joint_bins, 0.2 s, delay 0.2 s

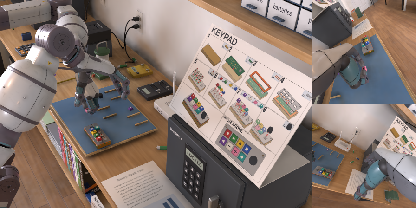R joints 12 78 68 122 88 -98 21, 498 -545 340, 0 0 -100, 100 0 0, 119, tips 21 -14 152, 30 130 154, 6 130 155. L joints 124 20 -94 120 67 -56 34, 530 -210 53, -2 3 -100, -30 95 3, 3, tips 24 -39 133, 27 -72 136, 9 -55 82. Torso joints 278. Camera 243 -1535 1018, 34 75 -57, 92 -40 1

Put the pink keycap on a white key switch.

128 128 128 128 128 128 128 255 128 128 128 128 128 128 128 128 128 131 109 130 109 136 125 124 1 128 128 128 128 128 128 128 128 128 128
